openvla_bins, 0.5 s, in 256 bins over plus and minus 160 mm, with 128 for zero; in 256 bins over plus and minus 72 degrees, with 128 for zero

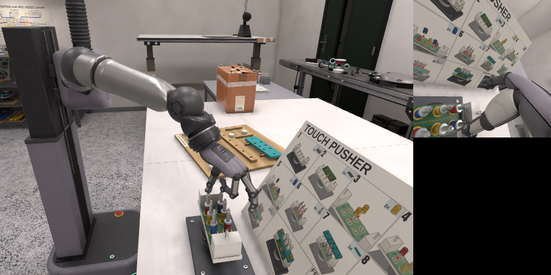R 46 118 531, -2 92 39, 84 22 -49, 81, tips 12 -10 103, 20 89 104, 5 90 105, -8 34 55. Base. Camera 1220, 2 -92 -39

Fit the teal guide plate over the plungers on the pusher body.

128 110 120 128 128 128 255 128 128 128 128 128 128 128 128 128 128 128 128 128 128 128
